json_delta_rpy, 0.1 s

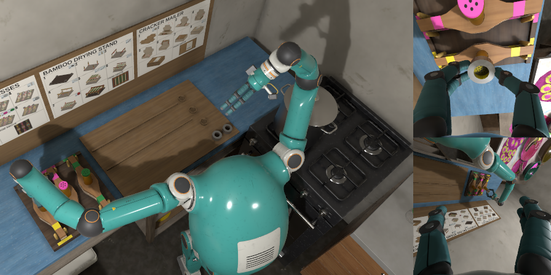R 182 37 636, 0 67 -75, -64 58 51, 126, tips 0 -75 146, 12 74 147, -12 74 147. L 282 714 156, 1 -2 -100, -99 -13 -1, 39, tips 0 29 145, 12 -28 147, -12 -28 147. Base. Camera -459 524 1600, 46 -31 -83, -37 -92 13

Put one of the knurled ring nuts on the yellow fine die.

{"left": {"position": {"x": -0.2, "y": 0.0, "z": -2.0}, "grip": 0.19}}
